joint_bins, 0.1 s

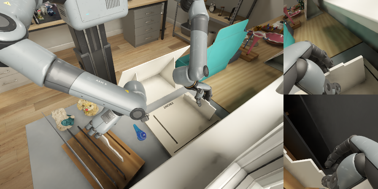R joints 70 48 -99 82 -106 104 -55, 427 -265 145, -48 -12 -87, 13 -99 7, 18, tips 16 30 124, 25 64 125, 6 64 124, -14 65 121. L joints 66 37 -92 71 -137 80 -31, 601 207 94, 29 0 -96, -17 -98 -6, 24, tips 17 -26 123, 25 -67 125, 6 -67 125, -14 -67 121. Torso joints 794. Base. Camera 755 -336 665, -51 45 -73, 66 75 0

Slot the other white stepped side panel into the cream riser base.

125 124 127 121 126 125 127 49 128 128 128 128 128 128 128 128 128 128 128 128 128 128 128 128 128 128 128 65 128 128 128 128 128 128 128 128 128 128 128 128 128 128 128 128
